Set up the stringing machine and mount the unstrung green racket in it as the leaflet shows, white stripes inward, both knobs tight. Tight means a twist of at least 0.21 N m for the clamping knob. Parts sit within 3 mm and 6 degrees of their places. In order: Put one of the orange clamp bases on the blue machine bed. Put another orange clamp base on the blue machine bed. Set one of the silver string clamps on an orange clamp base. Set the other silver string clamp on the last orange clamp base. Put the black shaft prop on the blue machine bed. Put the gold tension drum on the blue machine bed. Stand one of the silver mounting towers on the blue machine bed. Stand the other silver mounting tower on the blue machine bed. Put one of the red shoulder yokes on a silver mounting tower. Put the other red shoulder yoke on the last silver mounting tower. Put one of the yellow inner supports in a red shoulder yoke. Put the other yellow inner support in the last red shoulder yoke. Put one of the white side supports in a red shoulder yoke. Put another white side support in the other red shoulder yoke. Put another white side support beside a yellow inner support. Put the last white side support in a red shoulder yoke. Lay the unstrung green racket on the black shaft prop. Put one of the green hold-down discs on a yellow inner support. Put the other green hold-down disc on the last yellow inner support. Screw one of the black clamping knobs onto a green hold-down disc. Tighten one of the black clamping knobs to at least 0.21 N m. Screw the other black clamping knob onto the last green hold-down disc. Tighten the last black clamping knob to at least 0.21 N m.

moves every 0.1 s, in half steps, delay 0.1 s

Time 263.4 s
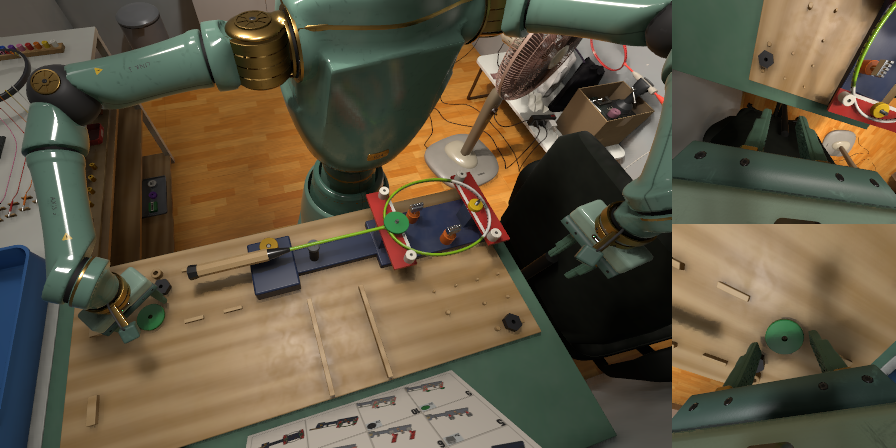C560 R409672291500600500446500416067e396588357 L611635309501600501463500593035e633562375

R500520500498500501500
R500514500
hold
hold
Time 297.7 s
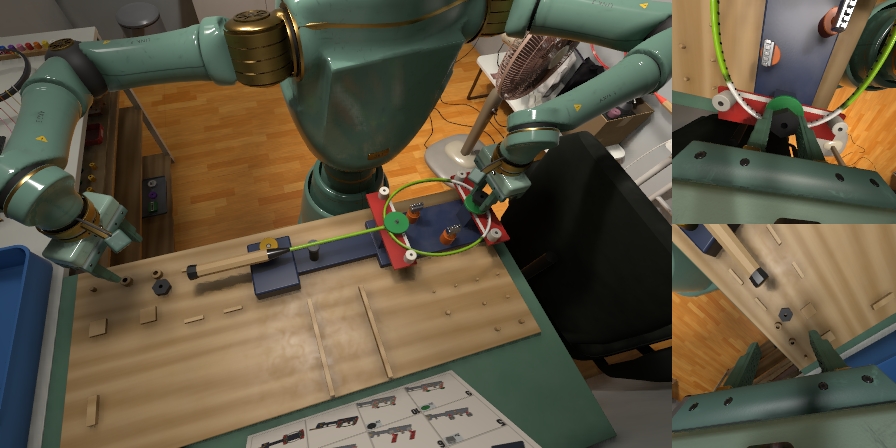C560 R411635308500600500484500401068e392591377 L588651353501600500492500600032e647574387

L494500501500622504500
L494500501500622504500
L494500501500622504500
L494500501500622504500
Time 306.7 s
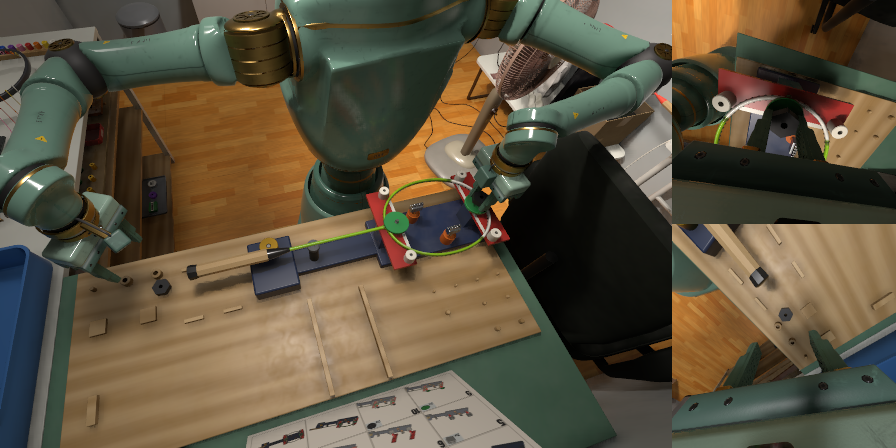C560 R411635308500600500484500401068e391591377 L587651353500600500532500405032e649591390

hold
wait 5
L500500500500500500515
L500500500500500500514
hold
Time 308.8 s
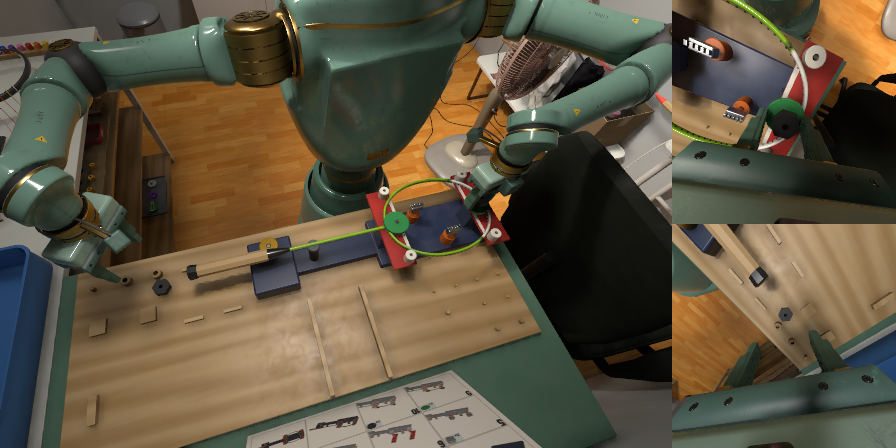C560 R411635307500600500484500401068e391591377 L587651353499600501578500563046e648580388

L500498500502384499500
L498500501502382499500
L501500502502382499500
L501498502502384499500
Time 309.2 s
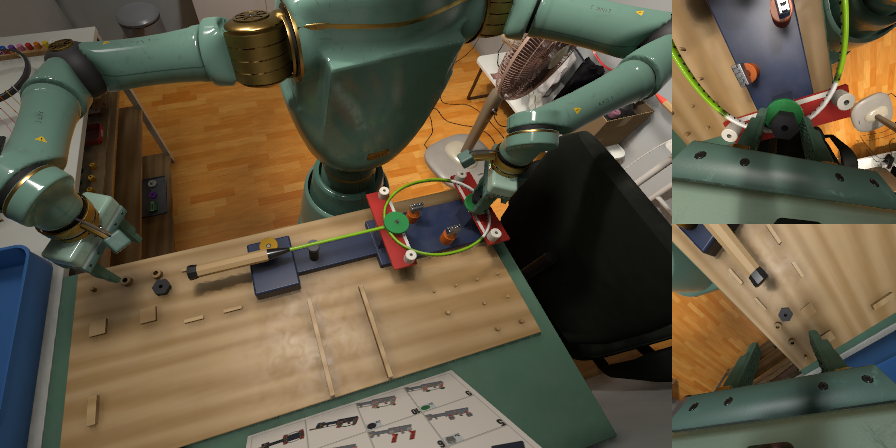C560 R411635307500600500484500401068e391591377 L587651353499600501504499600046e647575387

L500498500501384497500
L500498500501382497500
L500500500502382499500
L501500502500382500500
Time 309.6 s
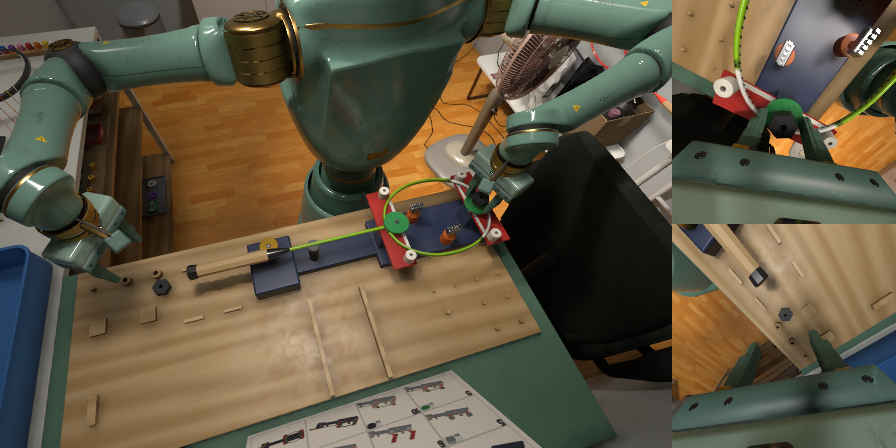C560 R411635307500600500484500401068e391591377 L587651353499600501428499569046e645570386

L501500502502382499500
L501498502502382499500
L500498500502382499500
L500498500500384500500
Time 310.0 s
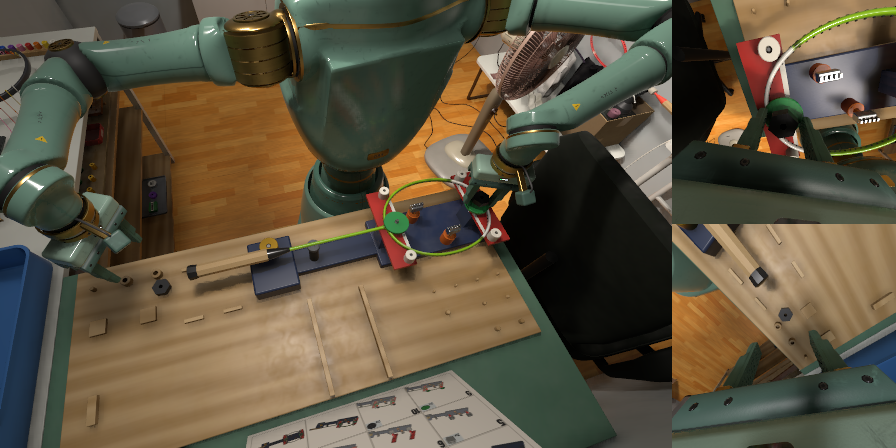C560 R411635307500600500484500401068e391591377 L587651353499600501400499491046e643565386

L500500500500384500500
L501500502502400499500
L501498502502428499500
L498498501500460500460
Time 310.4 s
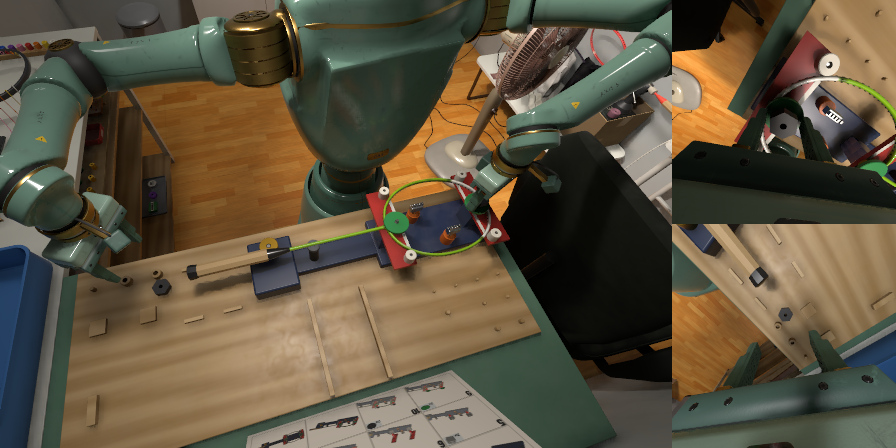C560 R411635307500600500484500401068e391591377 L587651353499600501429500429046e641560385

L498498501500484500460
L500500500500498500467
hold
L500500500500528500500
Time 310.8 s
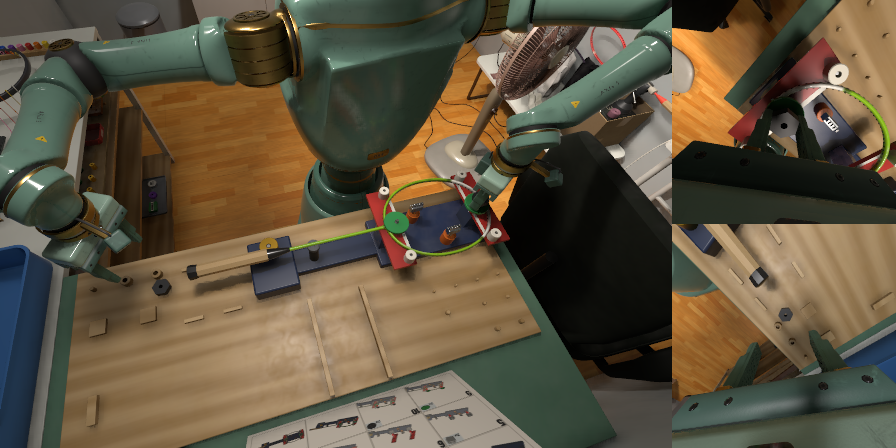C560 R411635308500600500484500401068e392591377 L587651353499600501435500424032e641559385

L500500500498572501500
L497500499498608501500
L497500499499620503500
L497500499499622503500
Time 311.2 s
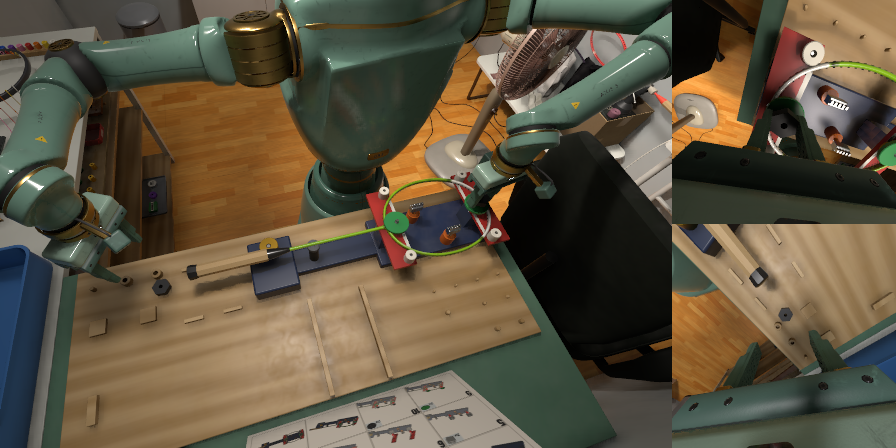C560 R411635308500600500484500401068e392591377 L587651353500600501402500480032e643564385

L497500499498622504500
L497500499498622504500
L497500499499622505500
L496500500500620504500
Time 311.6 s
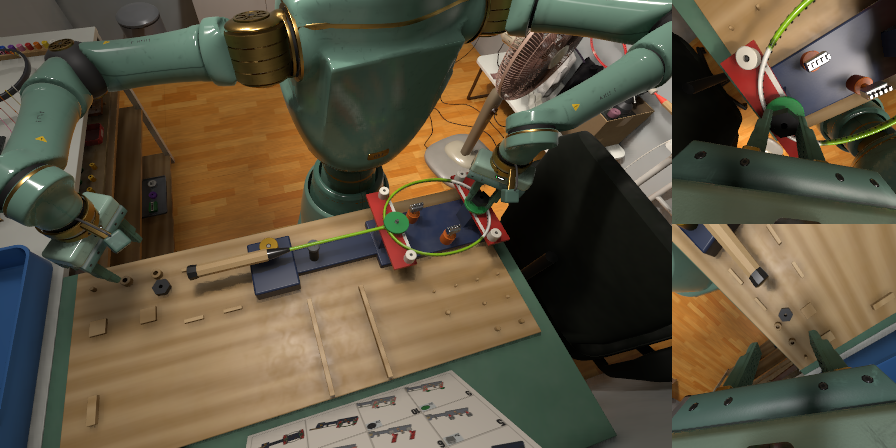C560 R411635308500600500484500401068e391591377 L587651353500600500422500562032e645569386

L496500500500620504500
L496500500500622504500
L496500500500622504500
L496500500500622504500
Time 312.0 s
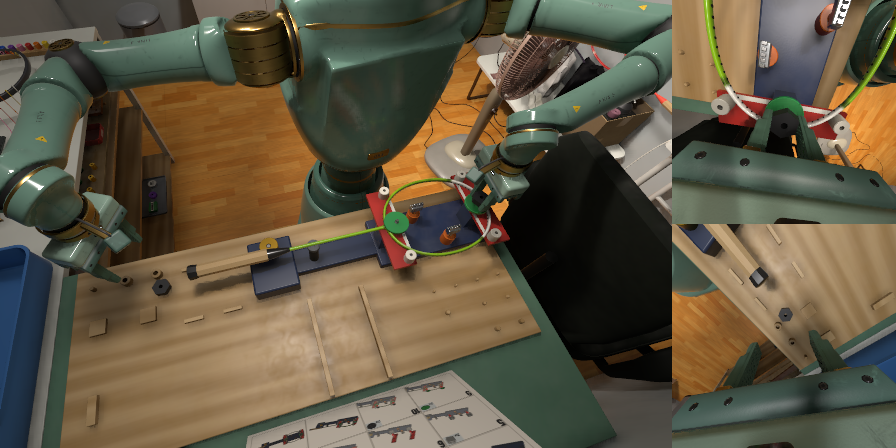C560 R411635307500600500484500401068e391591377 L587651353500600500497500600032e647575387

L494500501500622504500
L494500501500622504500
L494500501500622504500
L494500501500620504500
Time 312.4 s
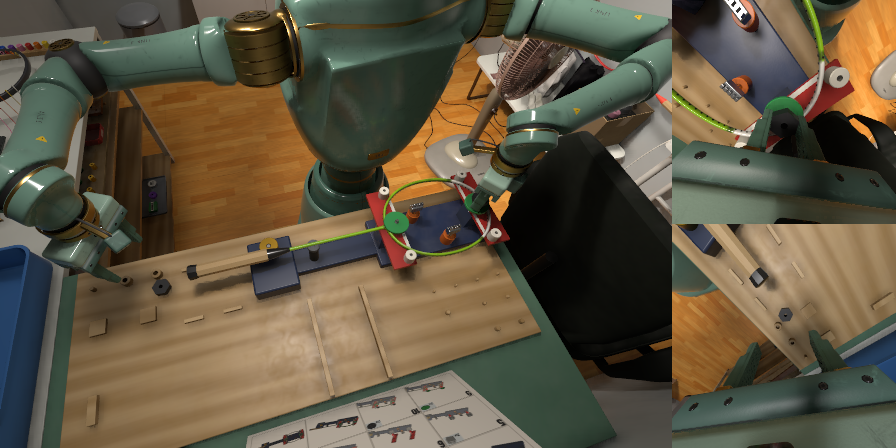C560 R411635307500600500484500401068e392591377 L588651353501600500575499566032e648580388

L494500501500620504500
L494500501500622504500
L494498501500622504500
L494498501500622504500e503520505
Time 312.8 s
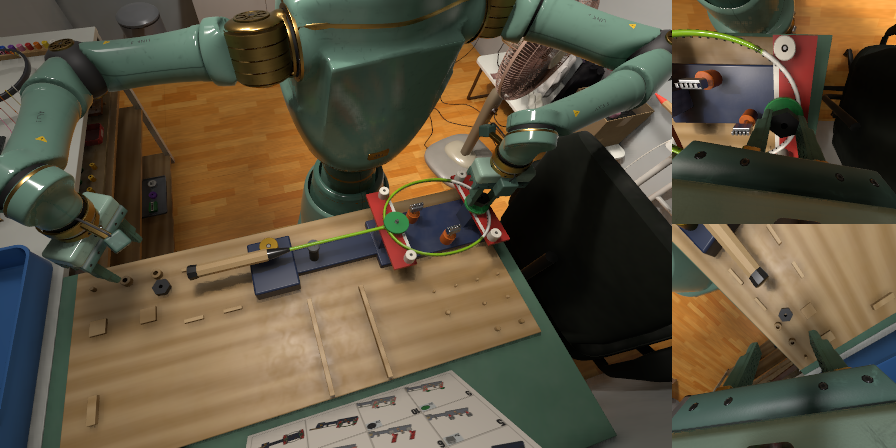C560 R411635307500600500484500401068e391591377 L587651353501600500599499486032e648586389

L494498501500622504500
L494498501500622504500
L494498501500622504500
L496498500500596504500
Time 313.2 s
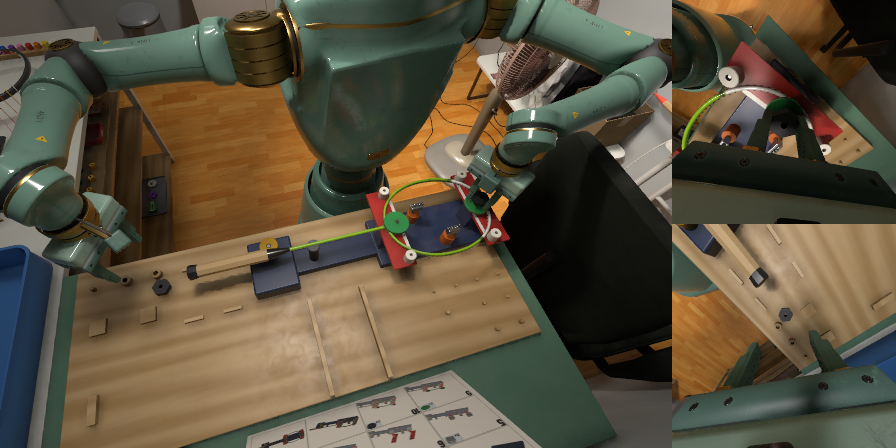C560 R411635307500600500484500401068e391591377 L587651353501600500553499415032e648590390

L496498500502550503500
hold
hold
L500500500500500500500
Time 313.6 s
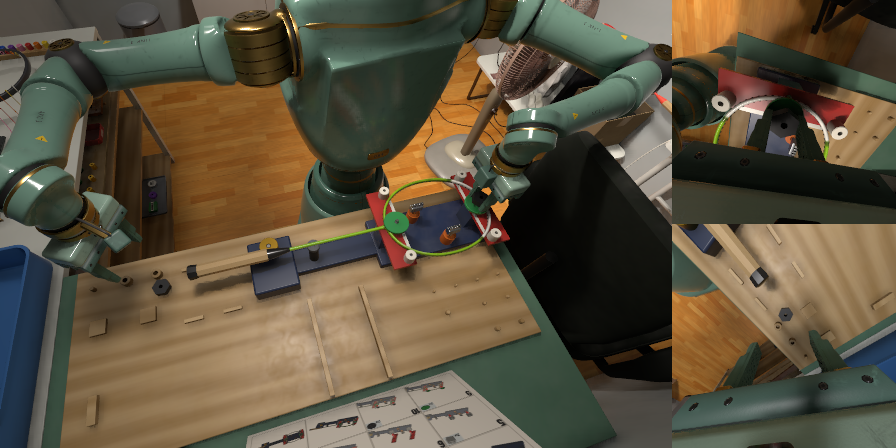C560 R411635308500600500484500401068e391591377 L587651353500600500533500406032e648592390

hold
hold
hold
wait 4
L500500500500500500514
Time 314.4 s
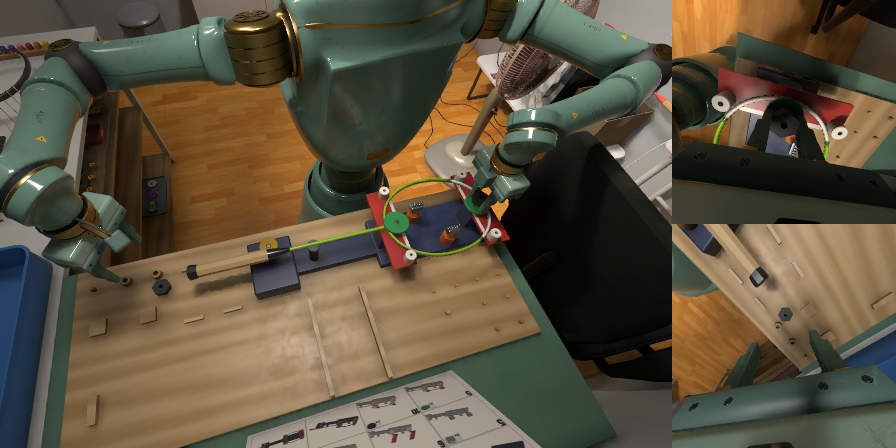C560 R411635308500600500484500401068e391591377 L587651353500600500533500406032e649592390

hold
hold
L498498501501470502500
L497498502502424503500
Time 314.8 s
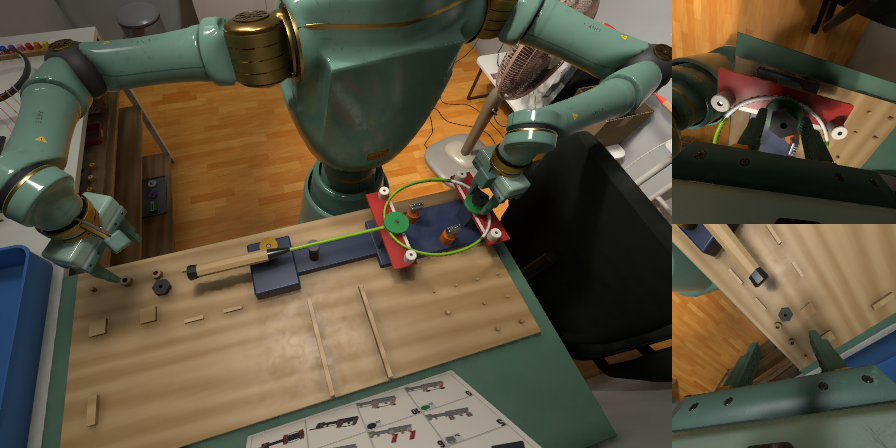C560 R411635307500600500484500401068e391591377 L587651353500600500540500408046e649591390

L497498502501392502500
L498500501502382499500
L498500501502382499500
L500498500502382499500
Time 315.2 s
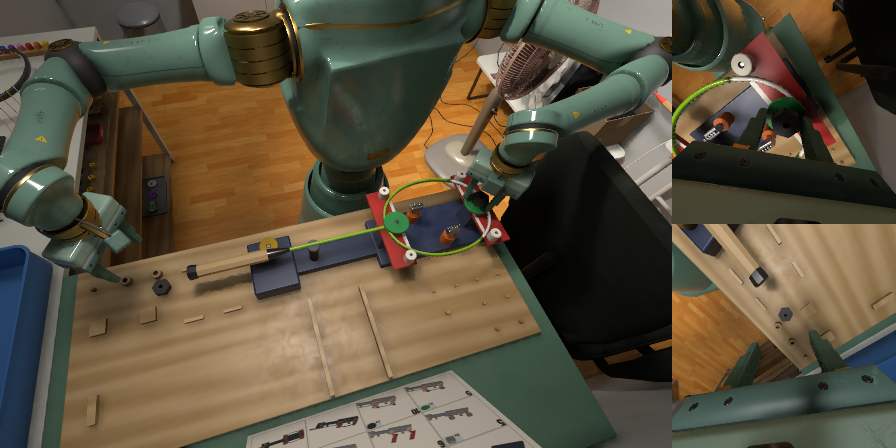C560 R411635307500600500484500401068e391591377 L587652353499600501594501465046e648587389

L501498502502384499500
L501500502502384499500
L500500500502382499500
L500498500502382499500
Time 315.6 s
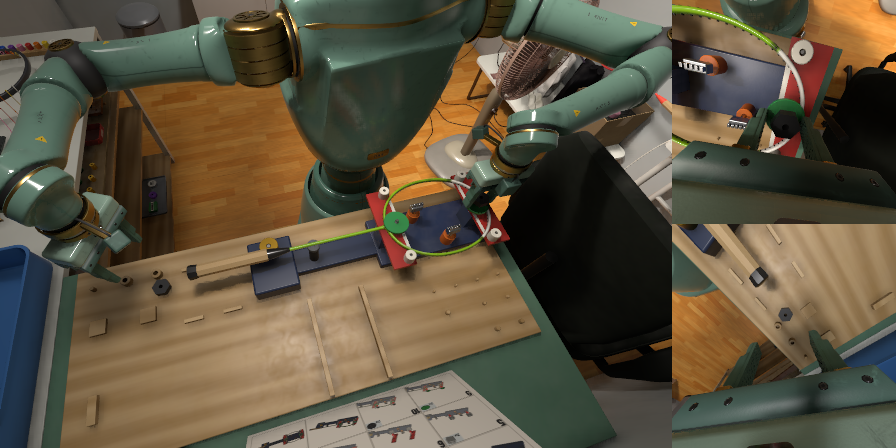C560 R411635307500600500484500401068e391591377 L587651353499600500588501547046e648582389

L500498500502382499500
L501498502502384499500
L501500502502384499500
L500500500502382499500
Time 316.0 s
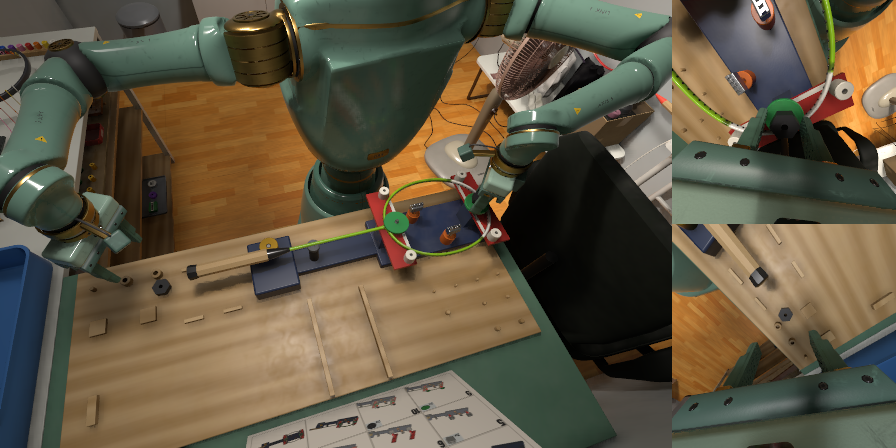C560 R411635307500600500484500401068e391591377 L587651353499600500523500597046e647577388

L500498500502382499500
L500498500502382499500
L501500502502382499500
L501500502502382499500
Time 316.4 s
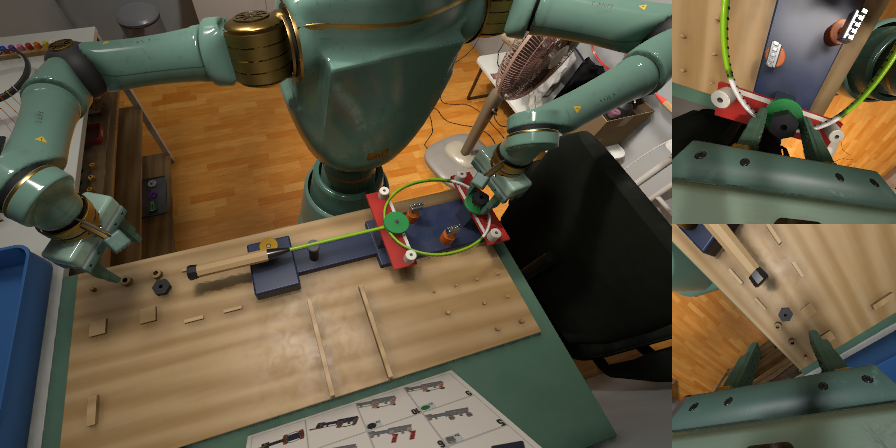C560 R411635307500600500484500401068e391591377 L587651353499600500442499581046e646572387

L500498500502382499500
L500498500502384499500
L501500502502384499500
L501500502502382499500
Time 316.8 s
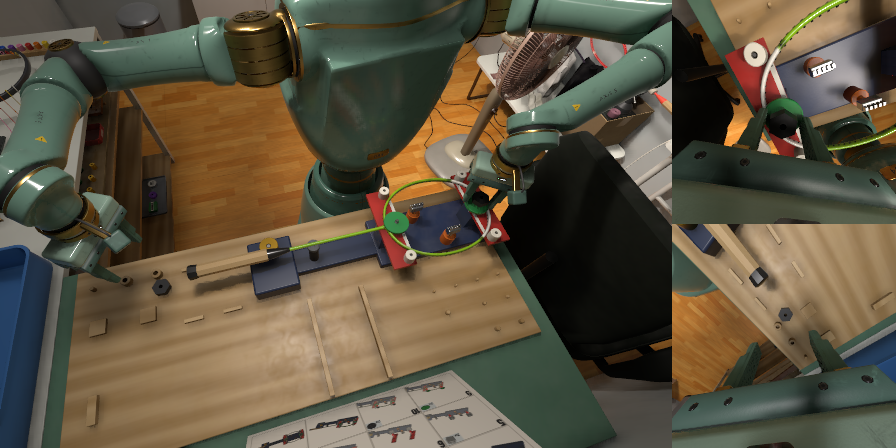C560 R411635307500600500484500401068e391591377 L587651353499600500401499510046e644567386

L501498502502382499500
L498498501502384499500
L498498501502404499500
L500500500500432500460
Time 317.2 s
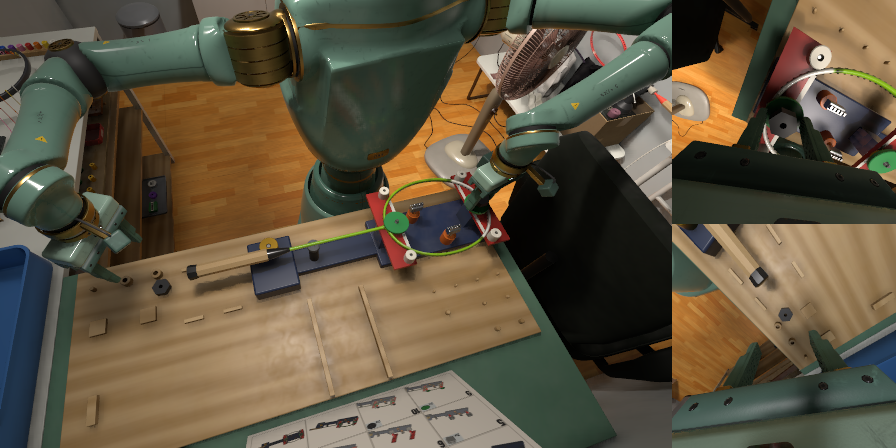C560 R411635307500600500484500401068e391591377 L587651353499600501423500436046e641561385

L501500502500464500460
L498498501500486500467
hold
hold
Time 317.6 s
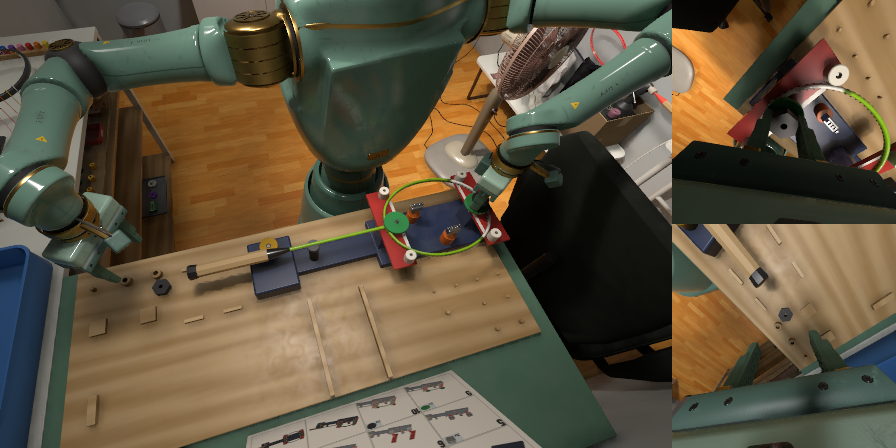C560 R411635307500600500484500401068e392591377 L587651353499600501435500424032e641560385

L498498501500528500500
L498498501498568501500
L498498501498596501500
L498498501499606503500
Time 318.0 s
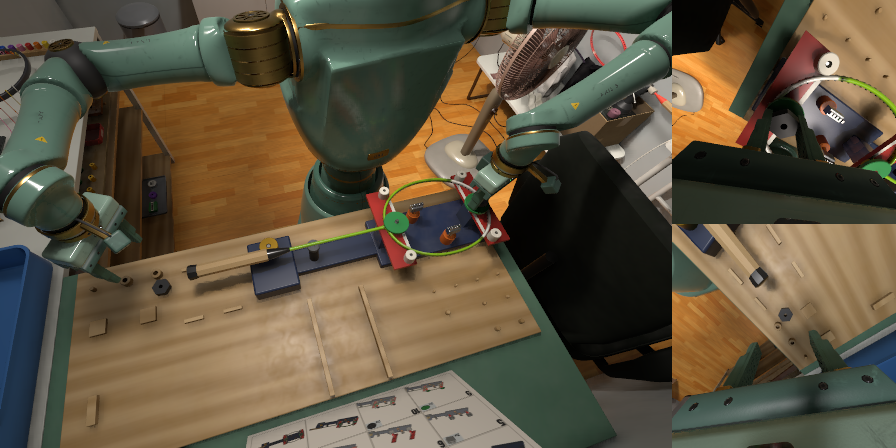C560 R411635307500600500484500401068e391591377 L587651353500600501411500455032e642563385

L496498500499608503500
L496498500499608503500
L496498500499606503500
L496498500500606504500
